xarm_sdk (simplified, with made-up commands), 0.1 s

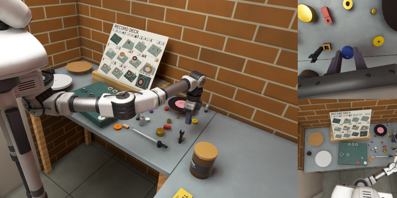R 804 -359 81, 0 -1 -100, 93 37 -1, 29. Base. Camera 35 -829 719, 60 60 -52, 74 -67 8
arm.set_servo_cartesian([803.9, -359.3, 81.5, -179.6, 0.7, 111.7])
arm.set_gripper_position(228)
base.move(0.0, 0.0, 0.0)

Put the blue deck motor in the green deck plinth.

arm.set_servo_cartesian([790.2, -329.0, 122.5, -179.6, 0.7, 110.7])
arm.set_gripper_position(0)
base.move(-0.1, -0.1, 0.0)
